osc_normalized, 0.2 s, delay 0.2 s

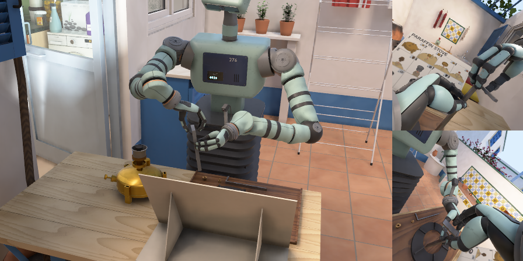R 519 -8 287, -11 13 -98, -37 91 17, 24, tips 13 21 104, 18 58 105, 4 58 105. L 521 11 234, 37 -90 -23, -92 -39 5, 1, tips 13 -32 105, 18 -45 106, 3 -45 105. Base. Camera 1697 330 805, -89 -25 -39, -28 96 3

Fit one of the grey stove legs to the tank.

[0.000, 0.002, -0.003, 0.000, 0.000, 0.000, 0.65, 0.000, 0.000, 0.000, 0.000, -0.006, 0.000, 0.000, -0.012, 0.000, 0.000, 0.000, 0.000, 0.000, 0.000, 0.000, 0.99, 0.000, 0.000, 0.000, 0.000, 0.000, 0.000, 0.000, 0.000, 0.000, 0.000, 0.000, 0.000]
